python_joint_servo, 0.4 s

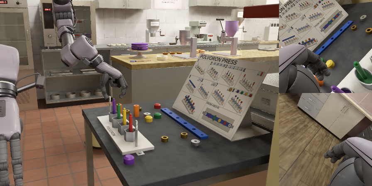R joints 39 -20 31 147 38 -152, 620 59 124, 0 0 -100, 100 0 0, 96, tips 15 -12 123, 26 105 124, 5 106 125, -16 106 122, -40 102 103. L joints -46 5 111 -39 -63 98, 148 396 118, 2 3 -100, -24 -97 -3, 43, tips 15 -18 124, 23 -76 125, 5 -76 125, -11 -40 66, -27 -38 59. Torso joints 725. Base. Camera 1143 117 397, -90 35 -25, 37 93 0
right.servo_j([0.689, -0.345, 0.535, 2.562, 0.666, -2.650])
right.gripper.move(0.096)
right.move_thumb(0.015, -0.012, 0.123)
right.move_index(0.026, 0.105, 0.124)
right.move_middle(0.005, 0.106, 0.125)
right.move_ring(-0.016, 0.106, 0.122)
right.move_little(-0.040, 0.102, 0.103)
left.servo_j([-0.795, 0.095, 1.939, -0.683, -1.104, 1.712])
left.gripper.move(0.043)
left.move_thumb(0.015, -0.018, 0.124)
left.move_index(0.023, -0.076, 0.125)
left.move_middle(0.005, -0.076, 0.125)
left.move_ring(-0.011, -0.040, 0.066)
left.move_little(-0.027, -0.038, 0.059)
torso.move(0.725)
base.move(0.000, 0.000, 0.000)

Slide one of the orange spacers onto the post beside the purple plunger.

right.servo_j([0.689, -0.345, 0.537, 2.562, 0.666, -2.651])
left.servo_j([-0.903, 0.210, 1.973, -0.561, -1.210, 1.953])
left.gripper.move(0.044)
left.move_middle(0.005, -0.075, 0.125)
